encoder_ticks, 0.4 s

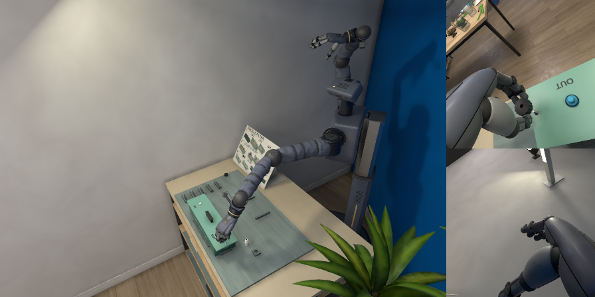R joints 163 12 -53 73 87 -104 36, 222 9 826, 68 7 -73, 59 54 60, 96, tips 15 -12 123, 21 106 124, 4 106 125, -13 107 122, -28 104 102. L joints 90 40 103 47 -84 -46 -25, 398 850 144, 0 0 -100, -36 -93 0, 23, tips 15 -29 124, 24 -67 125, 6 -66 125, -10 -43 56, -22 -41 51. Torso joints 695. Base. Camera -142 1558 1219, 48 -70 -53, -85 -52 -10
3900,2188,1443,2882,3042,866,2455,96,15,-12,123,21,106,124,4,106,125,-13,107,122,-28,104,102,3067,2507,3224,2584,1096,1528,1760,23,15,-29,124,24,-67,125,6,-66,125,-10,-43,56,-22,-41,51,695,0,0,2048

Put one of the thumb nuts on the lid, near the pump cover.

3899,2189,1443,2883,3042,866,2455,96,15,-12,123,21,106,124,4,106,125,-13,107,122,-28,104,102,3062,2494,3235,2610,1114,1549,1733,8,16,-44,120,23,-58,123,6,-59,122,-11,-44,55,-21,-41,51,695,0,0,2048
